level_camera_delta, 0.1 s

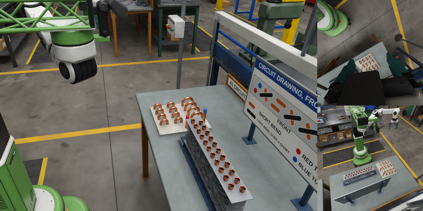R -290 352 1330, 7 100 5, 13 -6 99, 94. Base. Camera 856, 1 55 84, 100 -2 0

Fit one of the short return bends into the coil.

R507506495500500500460 B500500500
